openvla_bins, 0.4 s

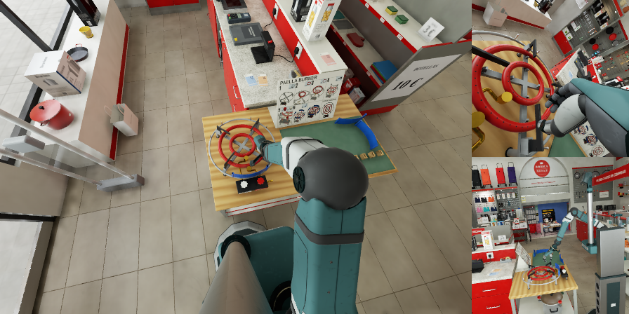R 129 -42 840, 19 33 92, -30 -88 38, 28, tips 15 25 124, 21 69 125, 4 68 126. Base. Head 77 66. Camera 921, 0 -41 -91

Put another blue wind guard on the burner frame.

167 70 149 125 139 124 75 128 128 128 128 128 128 128 128 128 128 128 128 128 128
